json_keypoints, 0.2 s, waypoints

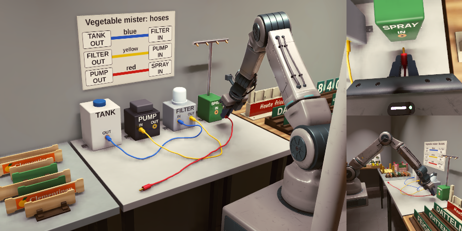R 665 -260 905, 50 -4 -87, -7 -100 1, 13. Camera -408 799 1490, 75 -55 -37, -58 -81 1
{"arm": {"points": [604.8, -254.5, 1009.1, 665.8, -242.9, 905.1, 663.5, -276.1, 905.4]}}

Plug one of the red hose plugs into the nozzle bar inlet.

{"arm": {"points": [607.4, -254.3, 1008.0, 668.1, -249.3, 904.1, 666.8, -269.2, 904.3]}}
